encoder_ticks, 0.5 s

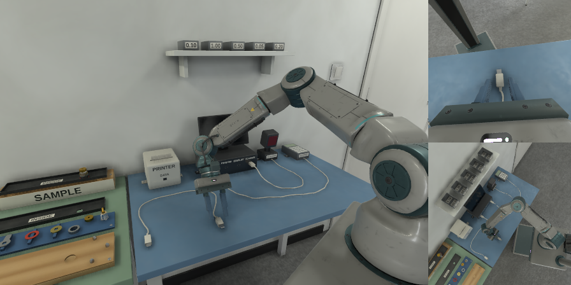R joints 34 71 53 96 144 -69 55, 477 62 29, -53 23 -82, 40 92 0, 38. Torso joints 544. Camera 52 475 503, 68 -63 -36, -68 -73 0
2439,2860,2651,3144,3691,1263,2670,38,544

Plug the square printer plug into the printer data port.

2437,2868,2643,3157,3683,1283,2676,38,544
